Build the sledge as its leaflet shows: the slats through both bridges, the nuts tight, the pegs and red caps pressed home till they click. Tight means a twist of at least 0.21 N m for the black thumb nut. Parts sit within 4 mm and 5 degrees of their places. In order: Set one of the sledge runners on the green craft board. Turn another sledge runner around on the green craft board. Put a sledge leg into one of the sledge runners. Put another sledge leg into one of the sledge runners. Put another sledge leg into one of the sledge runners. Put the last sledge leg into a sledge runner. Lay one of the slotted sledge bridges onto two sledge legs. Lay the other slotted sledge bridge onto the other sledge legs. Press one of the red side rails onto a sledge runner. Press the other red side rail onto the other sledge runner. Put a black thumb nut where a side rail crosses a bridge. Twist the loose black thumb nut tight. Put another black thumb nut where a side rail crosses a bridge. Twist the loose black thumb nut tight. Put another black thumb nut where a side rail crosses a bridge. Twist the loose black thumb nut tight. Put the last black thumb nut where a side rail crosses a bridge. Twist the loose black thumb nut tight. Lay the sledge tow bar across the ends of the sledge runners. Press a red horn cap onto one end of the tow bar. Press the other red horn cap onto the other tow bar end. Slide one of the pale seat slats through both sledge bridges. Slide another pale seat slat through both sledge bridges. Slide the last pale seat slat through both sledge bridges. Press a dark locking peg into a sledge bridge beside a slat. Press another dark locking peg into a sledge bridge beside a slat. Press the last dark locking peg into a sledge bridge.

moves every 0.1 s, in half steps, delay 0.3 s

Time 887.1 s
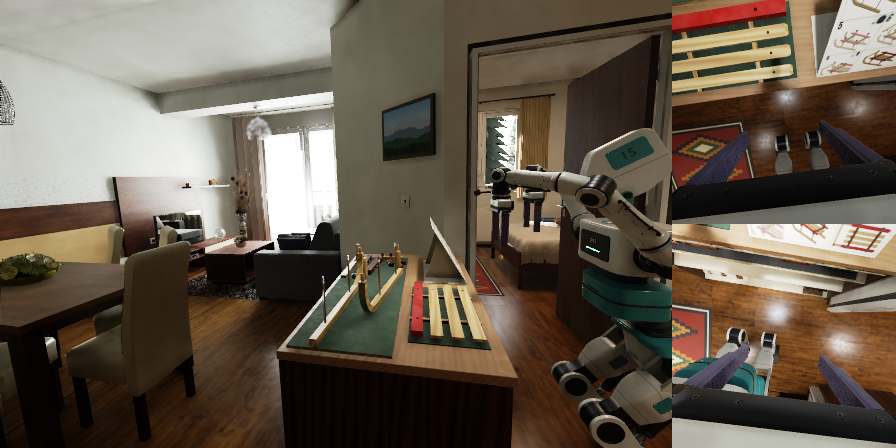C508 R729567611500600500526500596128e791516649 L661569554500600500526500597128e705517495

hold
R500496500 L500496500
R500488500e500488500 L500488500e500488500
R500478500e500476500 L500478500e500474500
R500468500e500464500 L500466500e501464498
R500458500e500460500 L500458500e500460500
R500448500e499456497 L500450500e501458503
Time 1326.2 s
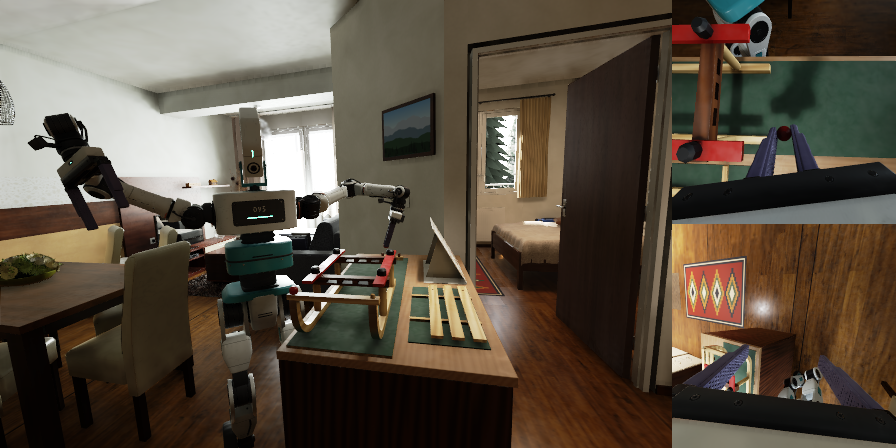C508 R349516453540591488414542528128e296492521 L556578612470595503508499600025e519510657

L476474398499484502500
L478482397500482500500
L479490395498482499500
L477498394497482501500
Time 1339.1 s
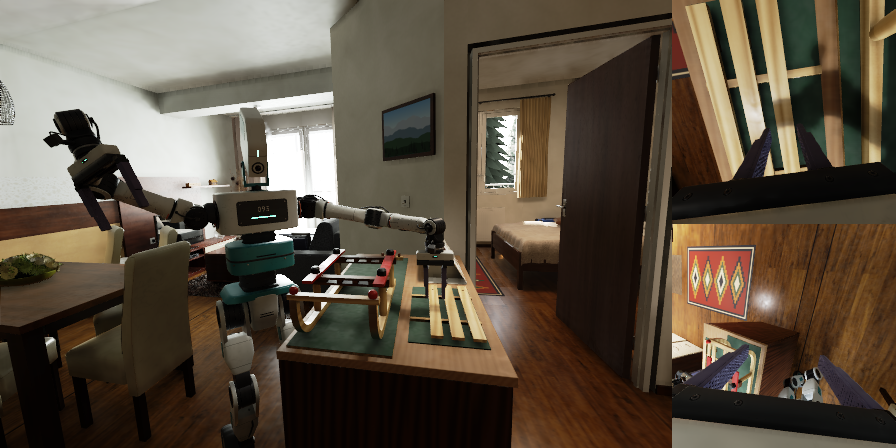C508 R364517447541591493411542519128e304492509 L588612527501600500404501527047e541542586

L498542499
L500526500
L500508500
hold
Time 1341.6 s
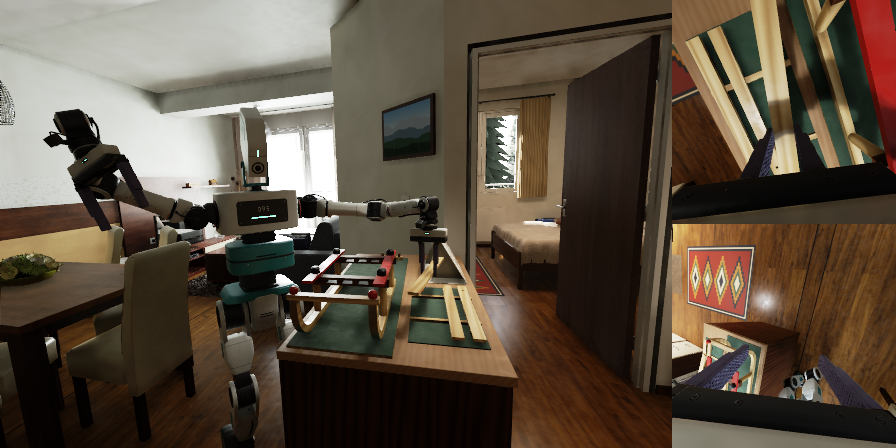C508 R364517447541591493411542519128e304492509 L584589536500600500414500550035e544534599

L490462539500530500500
L489484543500532500500
L487496546499534502500
L487500546501536503500
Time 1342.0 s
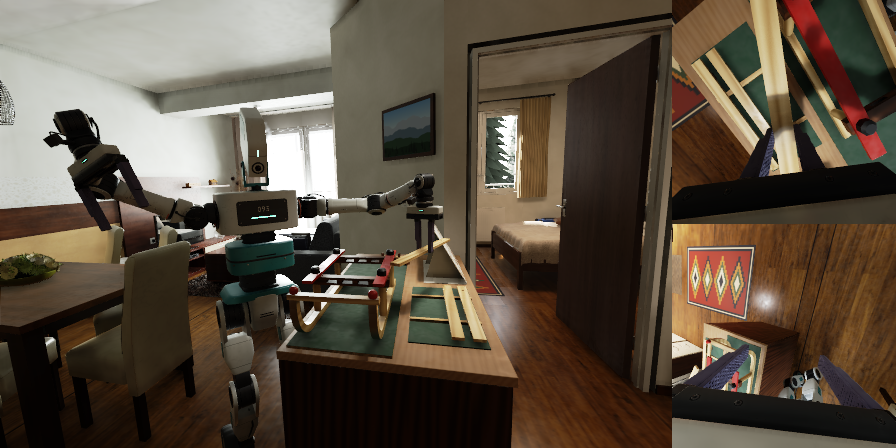C508 R363517447541591493411542519128e304492509 L582570544500600500426500567035e545528604

L487500546502536501500
L487500546500536500500
L489498549499536502500
L487500548499536502500
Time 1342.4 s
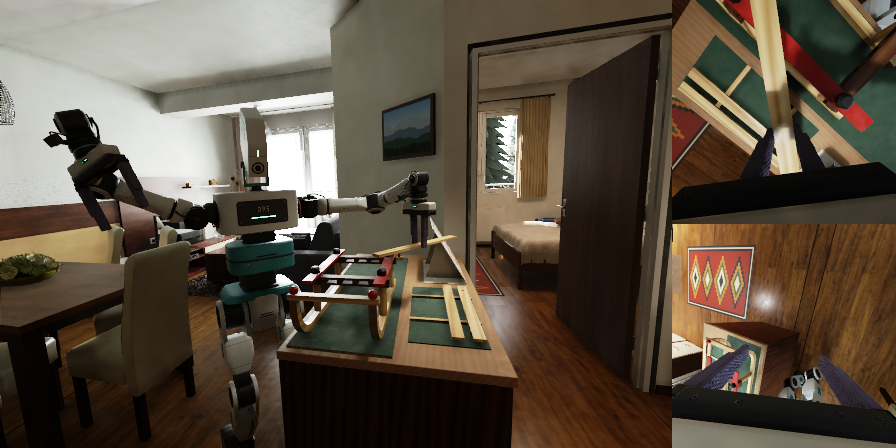C508 R364516447541591493411542519128e304492509 L580568554500600500446500584035e545528615

L487500546500536500500
L487498546500536500500
L487498546500536500500
L489500549502534501500
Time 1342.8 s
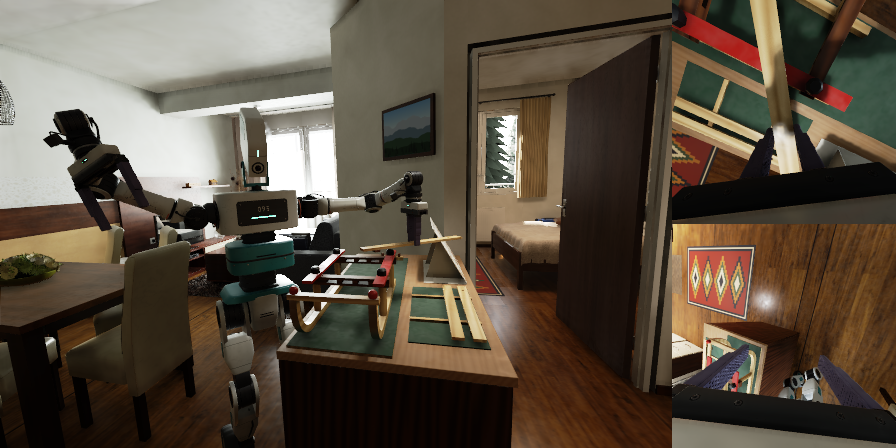C508 R364516447541591493411542519128e304492509 L577568564500600500472500596035e543527626

L489500549501534503500
L487500546499536502500
L487498546500536500500
L487498548500536500500
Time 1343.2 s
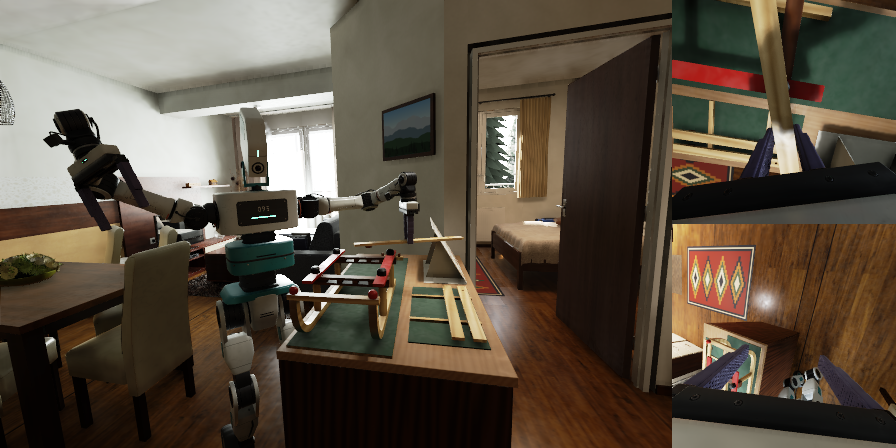C508 R364516447541591493411542519128e304492509 L574568575500600500499500600035e539526636

L487500546499536502500
L489500547502536501500
L488500544502532501500
L491500527500520500500
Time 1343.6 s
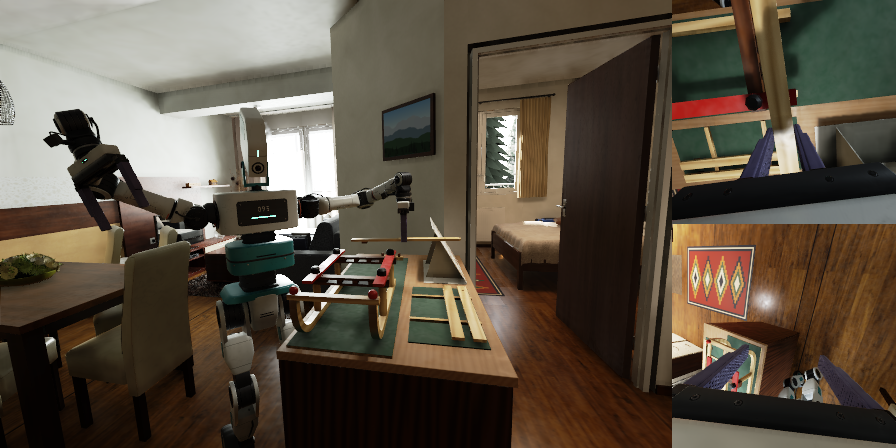C508 R364517447541591493411542519128e304492509 L571568587500600500531500595035e533523649

hold
L500498500
hold
hold
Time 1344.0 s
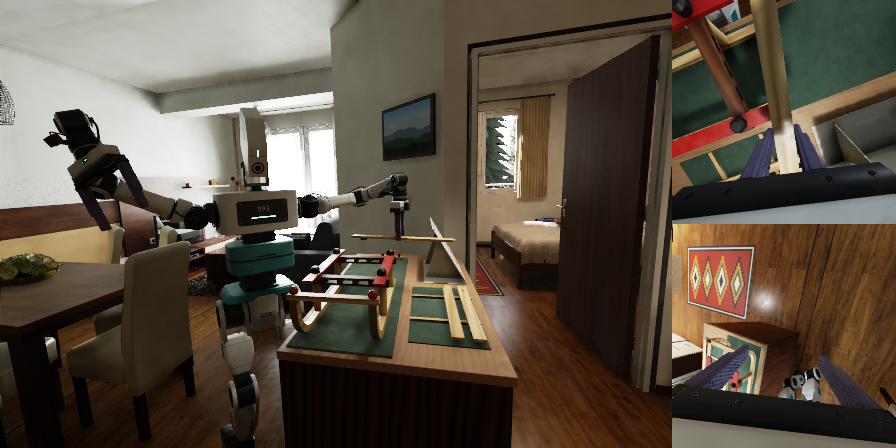C508 R363516447541591493411542519128e304492509 L570568594500600500549500587035e529522654

hold
L495500522500516500500e489504515
L489500541500532500500e476502530
L487498548500536500500e470494535
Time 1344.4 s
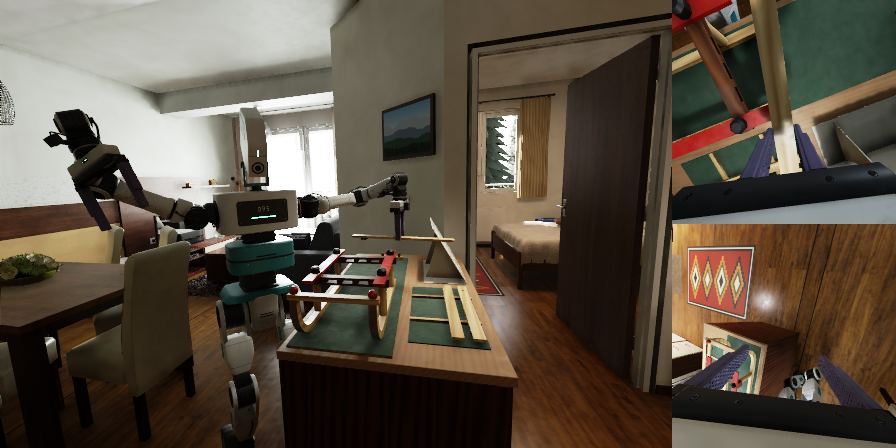C508 R364516447541591493411542519128e304492509 L570568594500600500549500587035e529522654

L487498548499536502500e466482535
L489500547499536502500e461472536
L489500547500536500500e460472533
L487498546500536500500
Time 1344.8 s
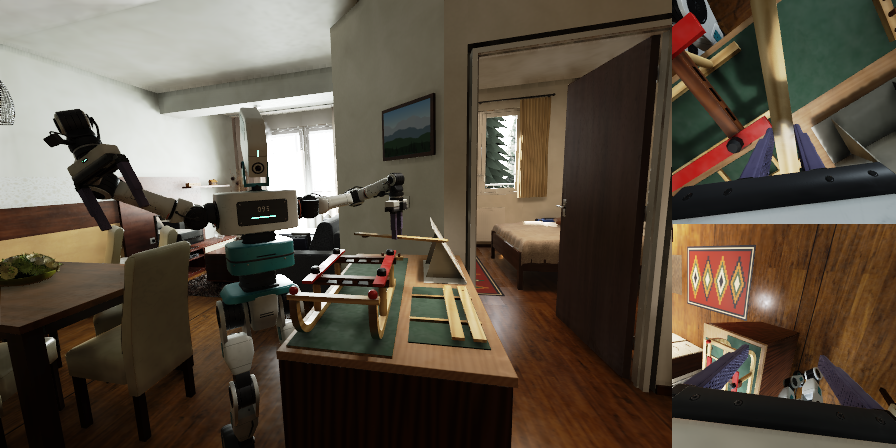C508 R364516447541591493411542519128e305492509 L567568602500600500567500574035e525522659

L487498548502534501500e462480528
L489500549502534501500e460474525
L487500546500536500500e460486525
L487498546500536500500
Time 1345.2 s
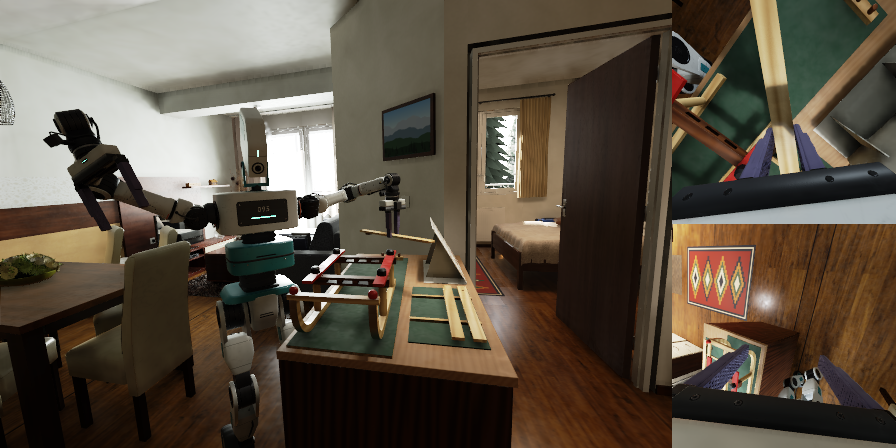C508 R364516447541591493411542519128e304493509 L565568613500600500585500552035e516517666

L487498548502536501500
L489500547502536501500
L489500547500536500500
L487500548500536500500
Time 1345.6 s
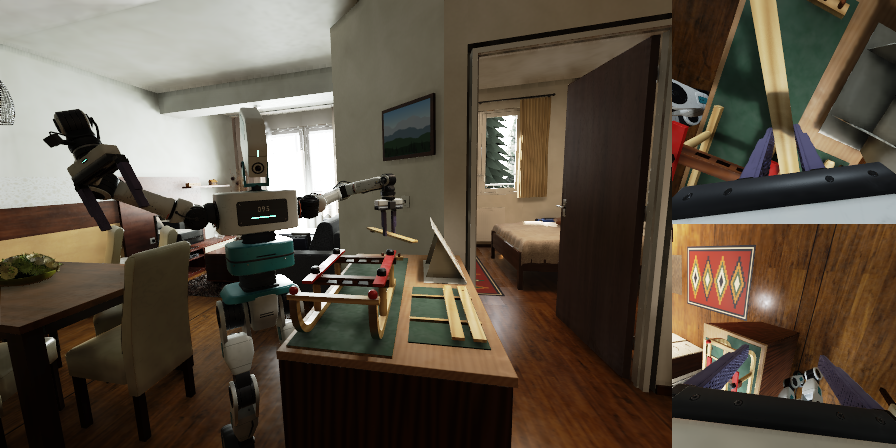C508 R364516447541591493411542519128e304492509 L562568625500600500597500523035e506514673

L487502546500536500500
L489514543502532501500
L490532539502528501500e472518514
L492560531500524500500
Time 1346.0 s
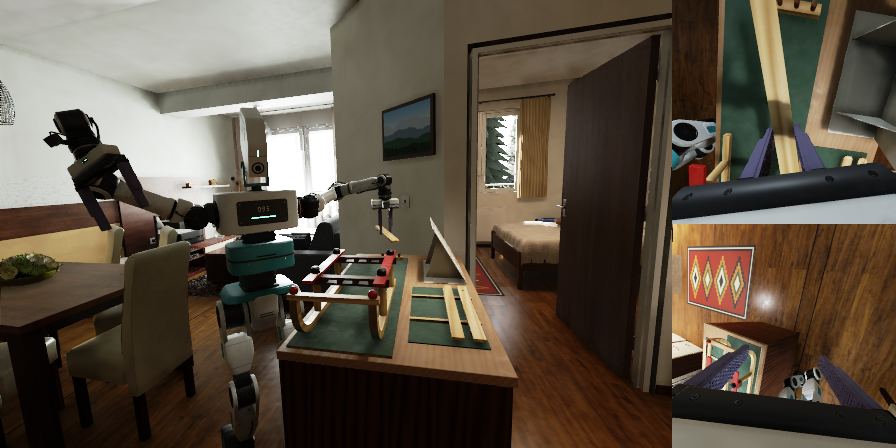C508 R364516447541591493411542519128e304492509 L559569634500600500600500499035e500514676

L495580523500518500500
L498570514500512500500
L498546508500506500500
L499524504
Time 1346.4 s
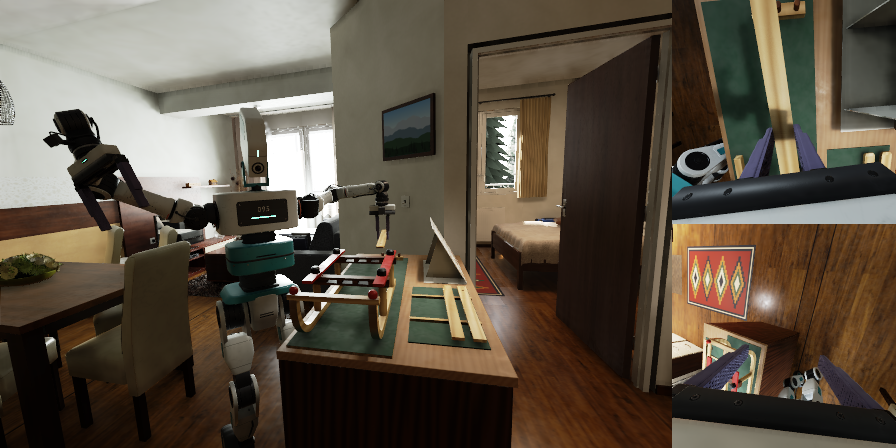C508 R364516447541591493411542519128e304492509 L557579642500600500598500478035e493518679

L499510502
L500502500
hold
hold
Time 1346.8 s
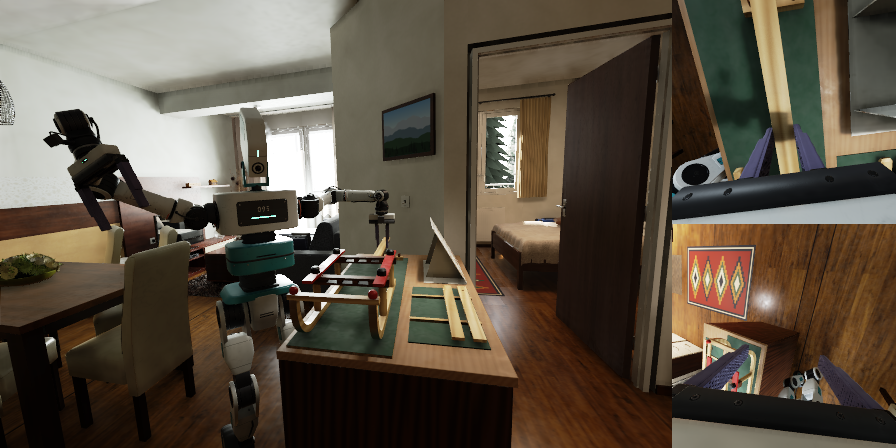C508 R364516447541591493411542519128e304492509 L557588644500600500596500474035e491520680

L500500500500502500500
hold
hold
hold
L499498497
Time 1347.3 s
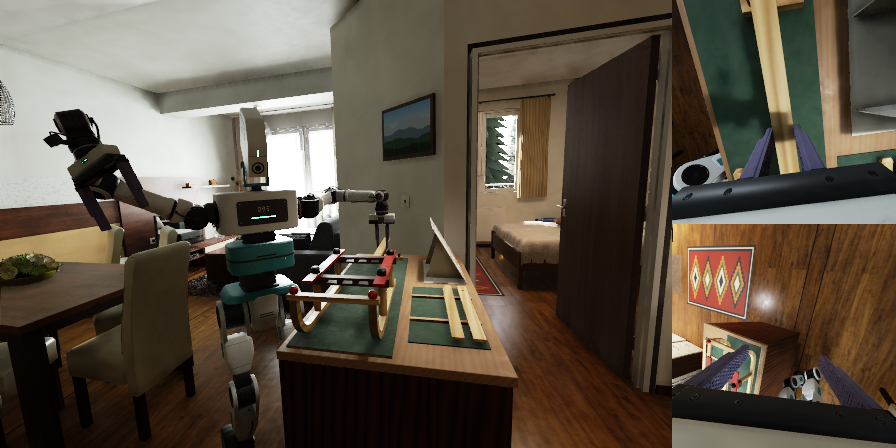C508 R364516447541591493411542519128e304492509 L557588644500600500596500473035e491520680

L498498493
L497500491
L497500491
L497500491e499510502
L497498491e499510502
L497498491
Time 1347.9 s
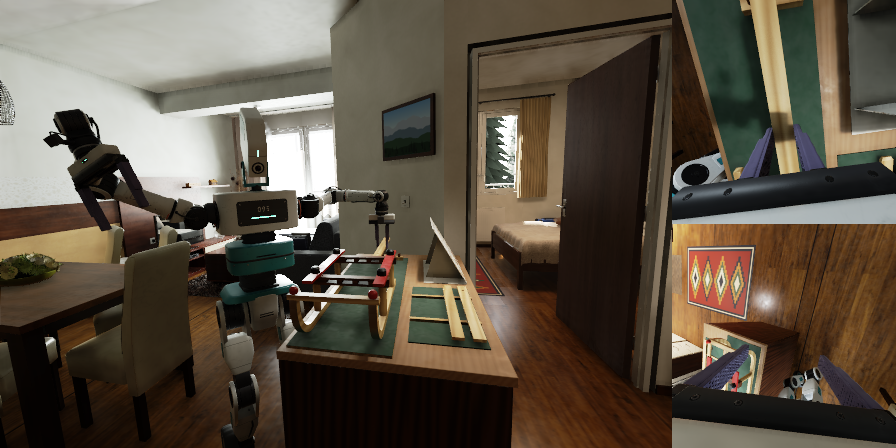C508 R364516447541591493411542519128e304492509 L557588642500600500596500473035e492519680

L497500491
L497500491
L497500491
L499498491
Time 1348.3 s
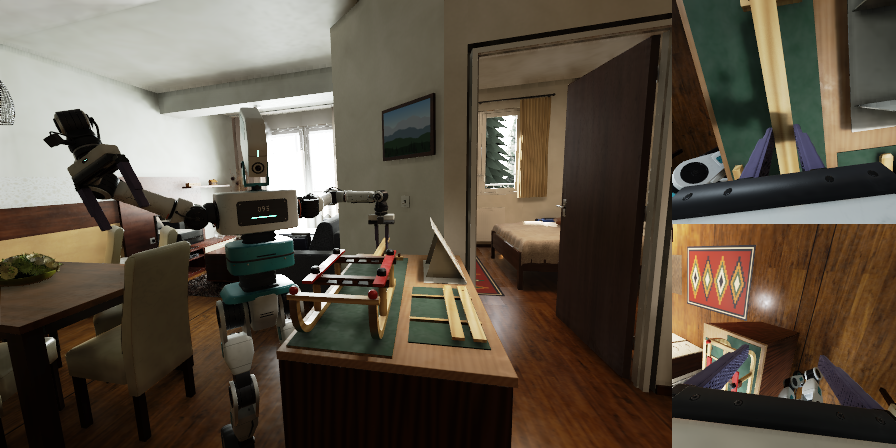C508 R364516447541591493411542519128e304492509 L556588640500600500596500473035e492521680

L499498491
L497500491
L497500491
L496500492
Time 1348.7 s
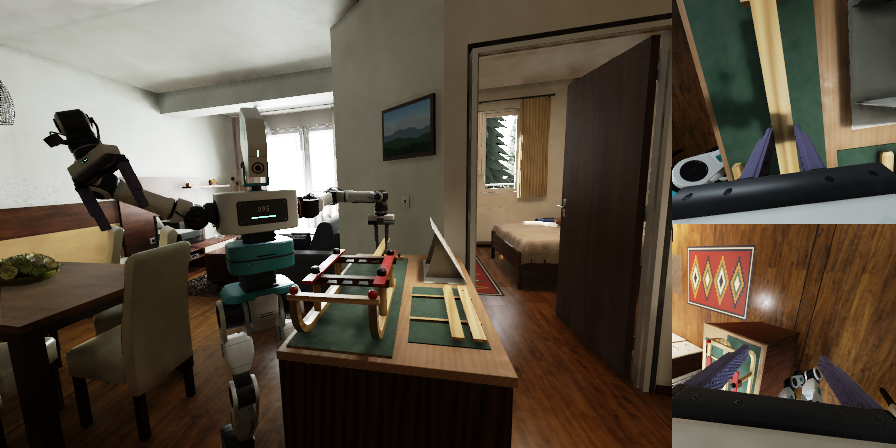C508 R364516447541591493411542519128e304492509 L555588638500600500596500473035e493520680

L499498496500502500500
L500498500
hold
hold
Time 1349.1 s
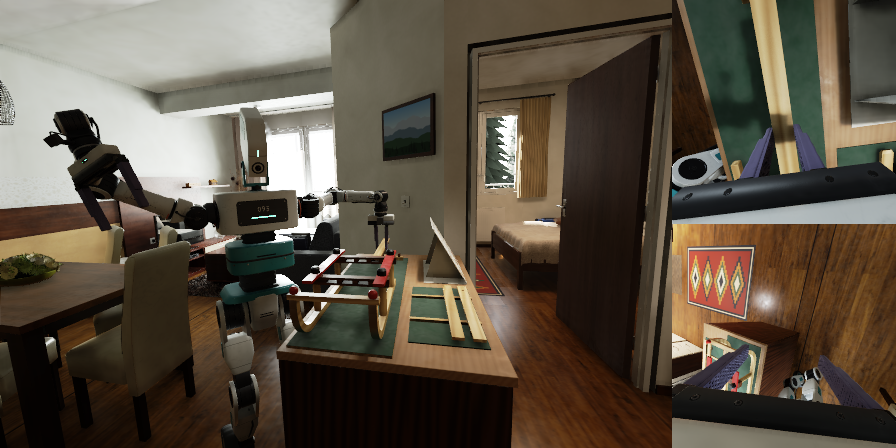C508 R364516447541591493411542519128e304492509 L555589636500600500596500474035e493520680

L493500483
L489500463
L485498443
L480498431
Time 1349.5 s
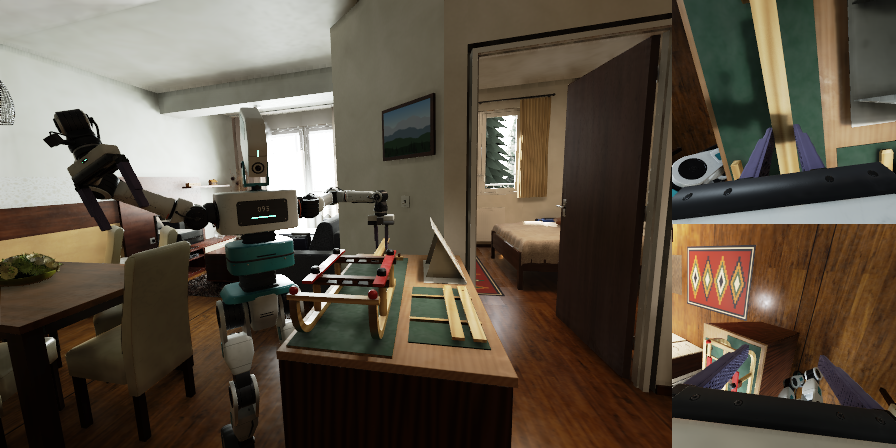C508 R364516447541591493411542519128e304492509 L554589635500600500596500474035e494520680

L476500423
L477500421e542506482
L477500421e547510477
L476498423e552508470
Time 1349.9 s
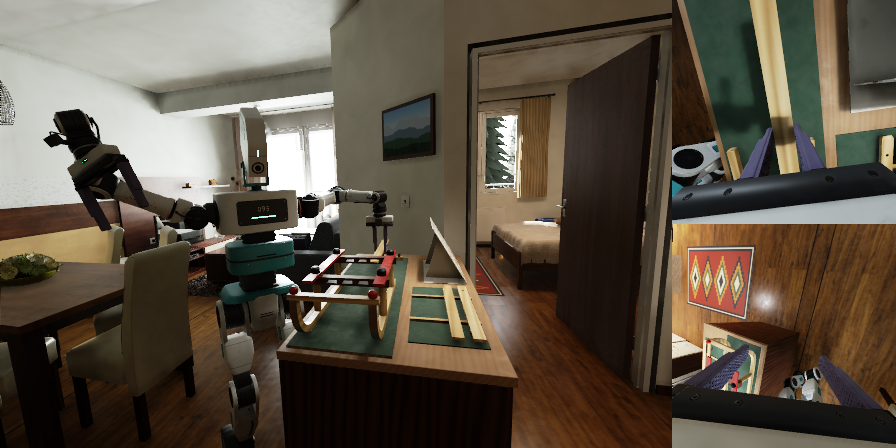C508 R364517447541591493411542519128e304492509 L551588623501600501596500474035e498519678

L478498426e553506466
L479500428
L481500441
L486500460
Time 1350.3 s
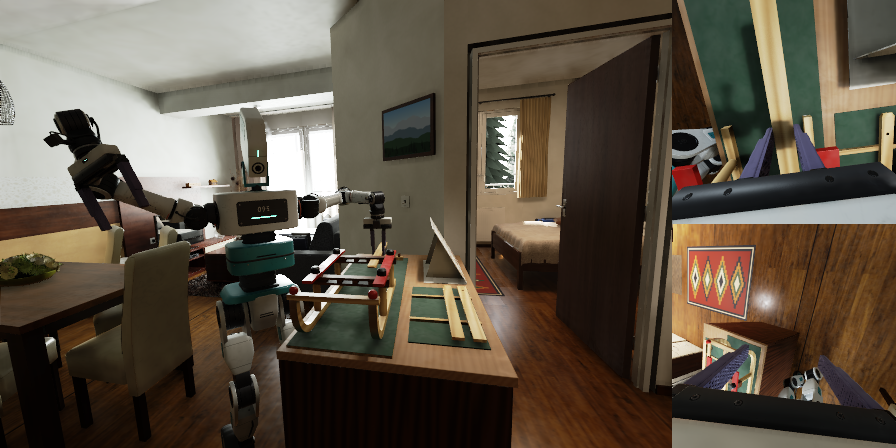C508 R364516447541591493411542519128e304492509 L546588605501600501597499474035e509521672

L492498479
hold
hold
hold
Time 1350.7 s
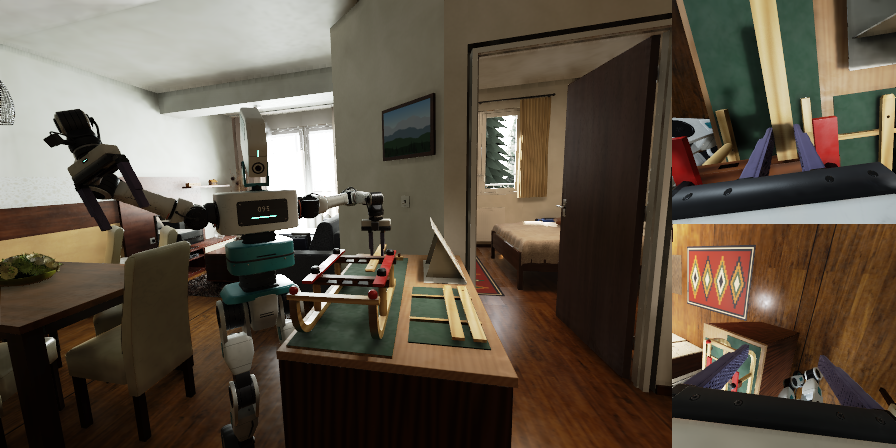C508 R364517447541591493411541519128e304492509 L543589594501600501596500474035e518522665

L497500501500502500512
hold
hold
hold
L505500512
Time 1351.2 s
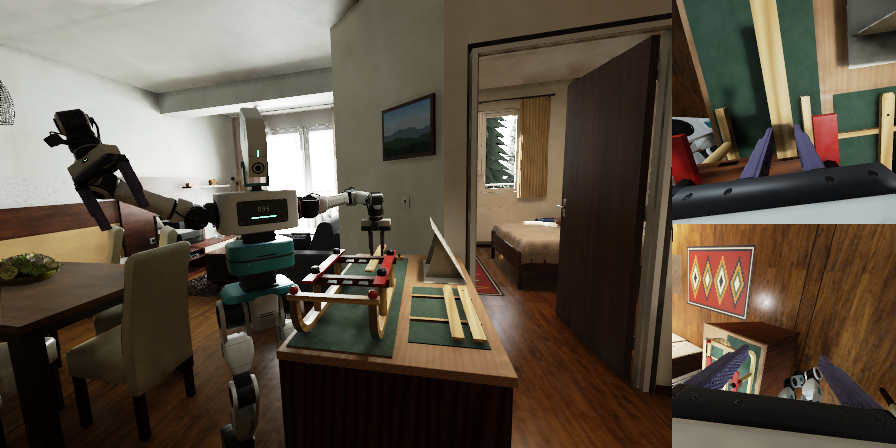C508 R364516447541591493411542519128e304492509 L543588594501600500596499473035e519522665

L511502533
L513502550
L517502560
L519504567498500499506e449502534
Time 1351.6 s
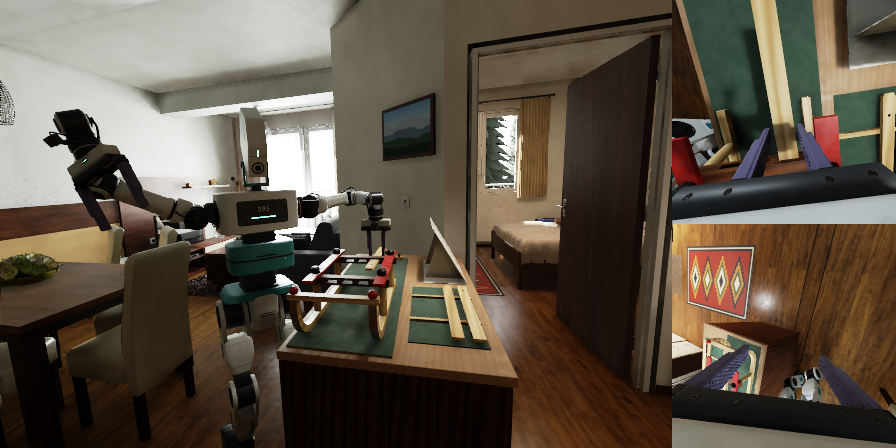C508 R364517447541591493411542519128e304492509 L543589595500600501596500473047e518521665

L521506574497500501500
L524506583497500501515
L526506595495500503500
L527506599
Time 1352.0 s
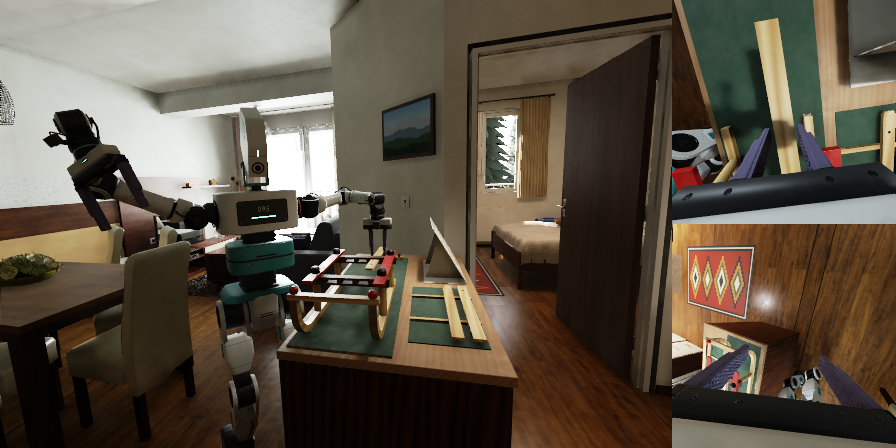C508 R364517447541591493411542519128e304492509 L548590612500600499596500473047e505521674

L529506600e457504518
L524506588500500500500e469506511
L518504569e479506508
L511502544
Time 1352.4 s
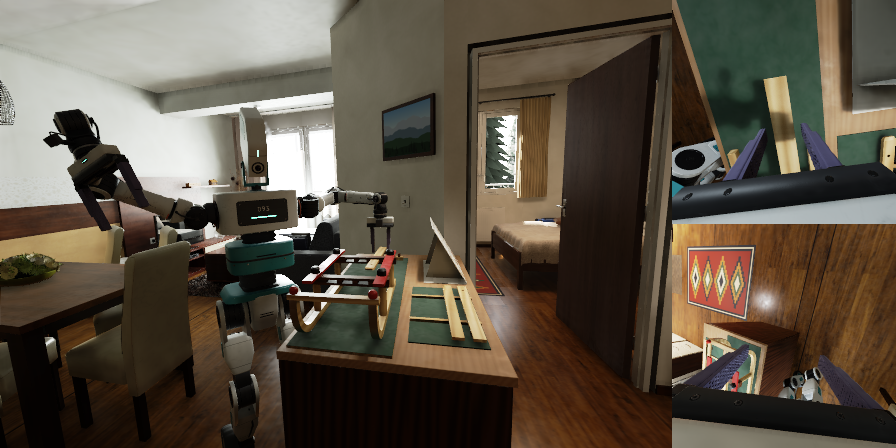C508 R363516447541591493411542519128e304492509 L553591630499600496596500473062e496520679

L505502516
hold
hold
L502500501501500498460
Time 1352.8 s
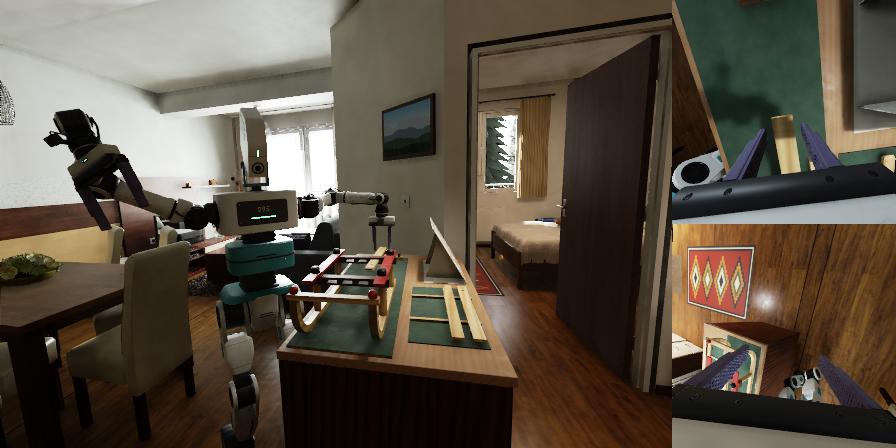C508 R364516447541591493411542519128e305492509 L556592643498600496596500473062e491521681

L502500501500500500460
L500500500500500500460
L500500500500500500460
L500500500500500500490
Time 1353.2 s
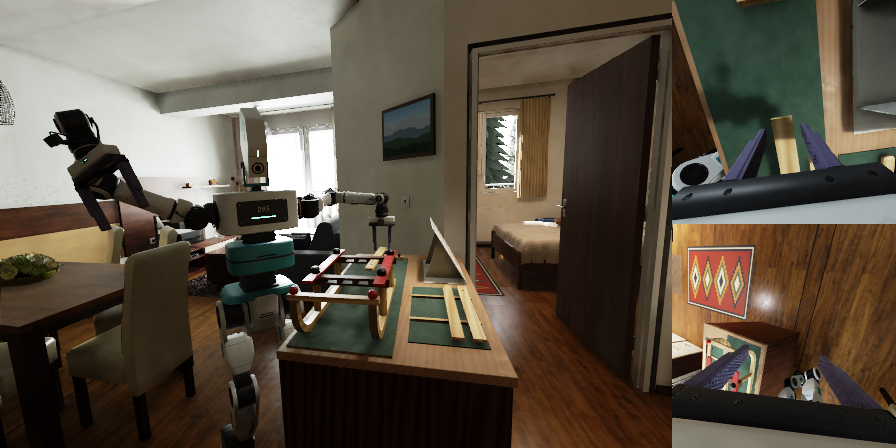C508 R364517447541591493411542519128e305493509 L557592643499600496596500473061e491521681

L500500500500500500490
L500500500500500500490
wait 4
L496492486503500499500
L492486472507500498500
L487486460507500498500
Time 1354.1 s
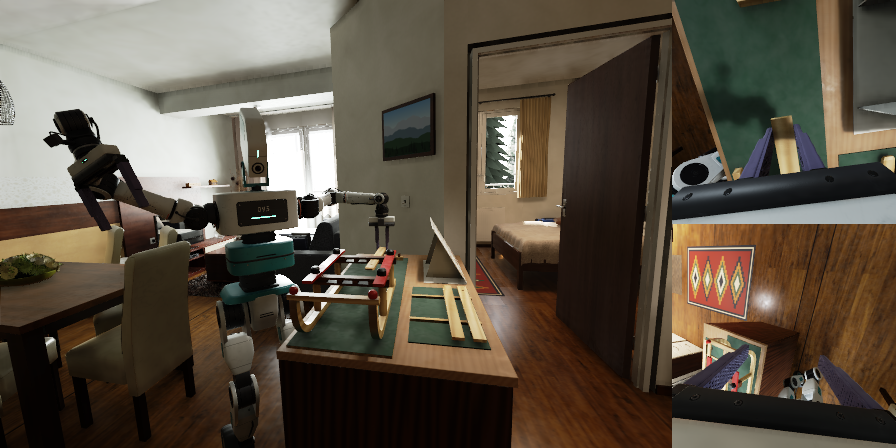C508 R364516447541591493411542519128e305492509 L557592643499600496596500473035e491521681

L486490451504500499500
L482494438
L479498428e531506489
L483500436
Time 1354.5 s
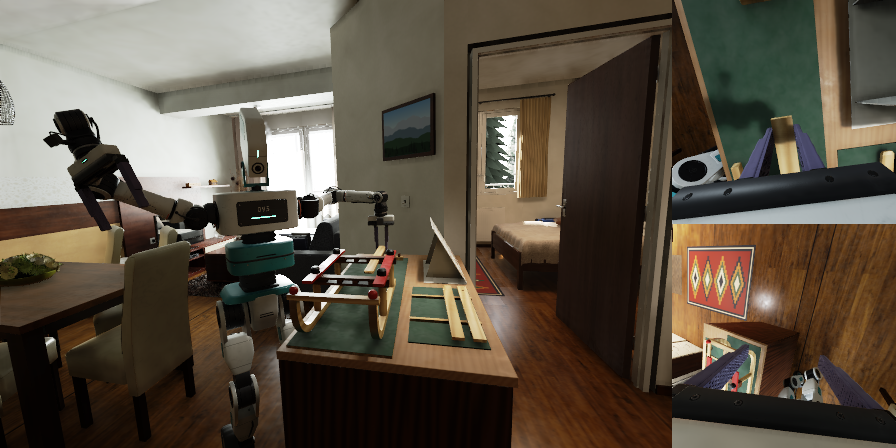C508 R363517447541591493411542519128e305492509 L555589637500600500596500473035e492519680

L487500454
L493500477
hold
hold
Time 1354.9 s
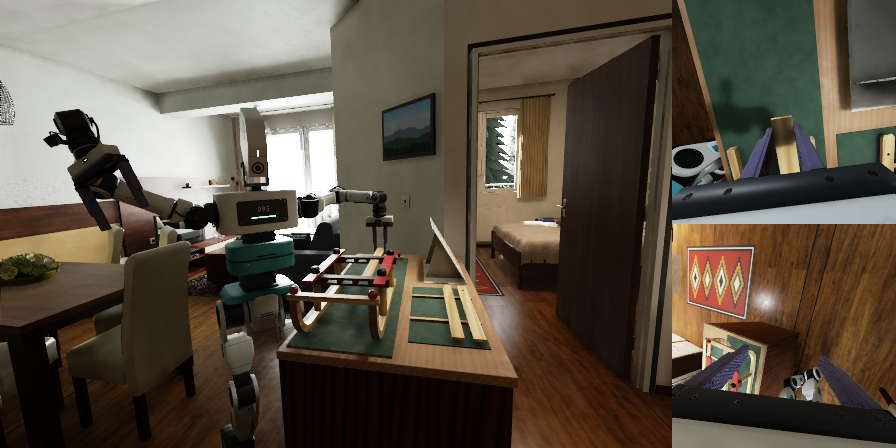C508 R364517447541591493411542519128e304492509 L551589623500600501596500473035e499520677

L499500497
L497500495
L497500491
L497498491
L497498491
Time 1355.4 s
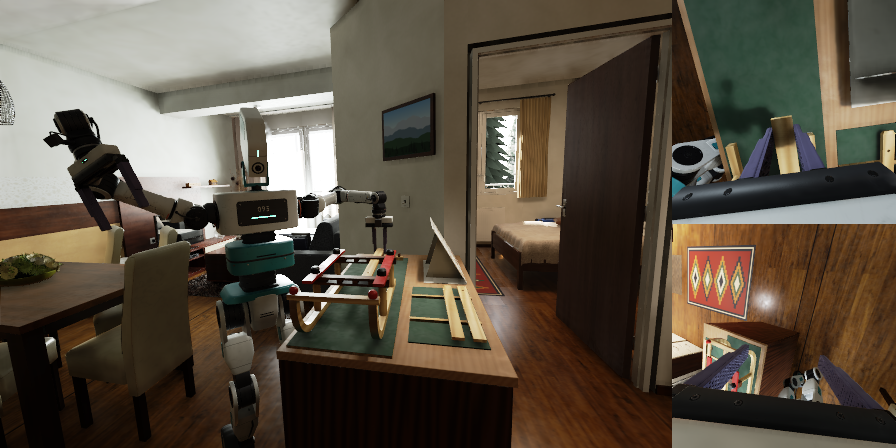C508 R364516447541591493411542519128e304492509 L550589621500600501596500473035e500519677

L497500491
L497500491
L497500491
L497500489
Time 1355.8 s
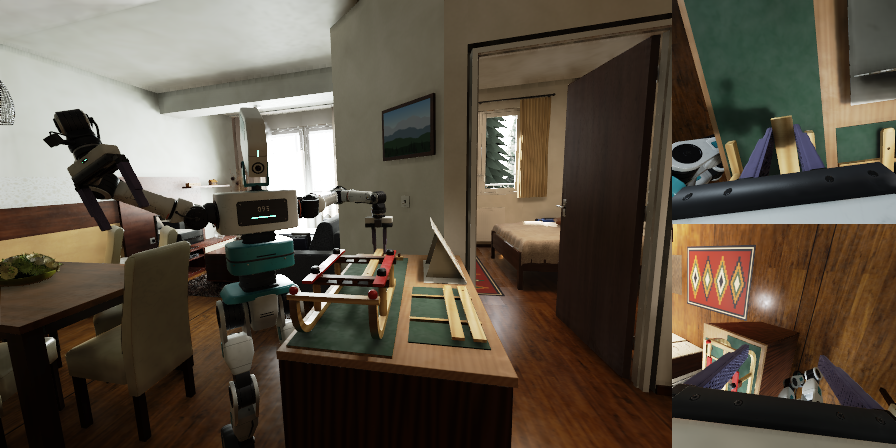C508 R364516447541591493411542519128e304492509 L550589619500600501596500473035e502519676

L497500489
L497498491
L497498495
hold
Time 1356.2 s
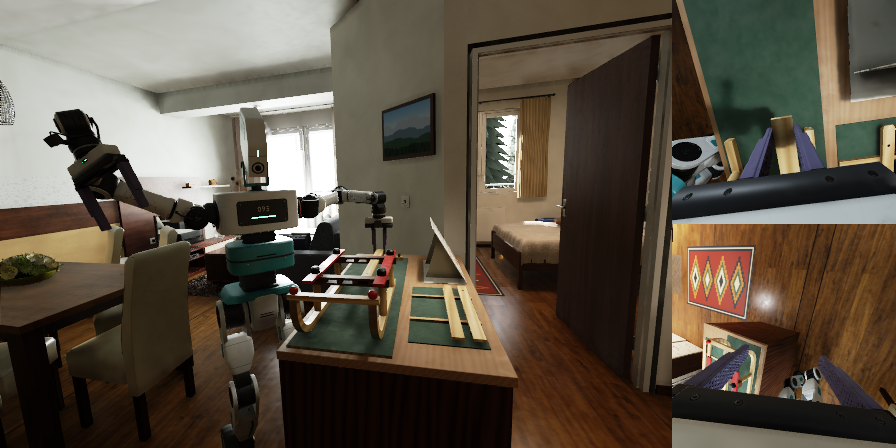C508 R364516447541591493411542519128e304492509 L549589617500600501596500473035e503519676

L498500499
hold
L497500497
L494500486
L491500470
L486500453
